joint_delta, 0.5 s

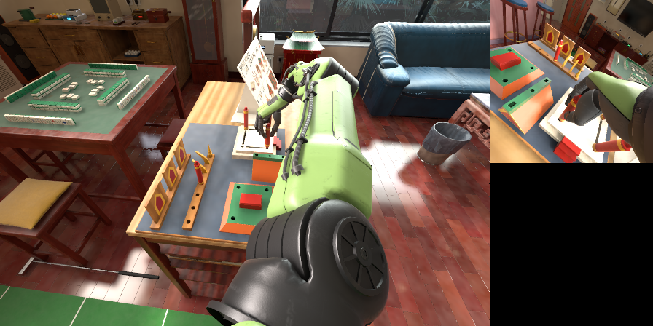R joints -57 100 35 80 76, 299 -656 119, -8 11 -99, 83 56 -1, 11, tips 15 33 124, 24 59 126, 6 59 126, -10 41 60. Torso joints 687. Base. Head -62 46. Camera 72 -70 606, 34 -61 -72, -88 -48 -1

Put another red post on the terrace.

R503492514477508489t500506499i500496499m500496499r500500500
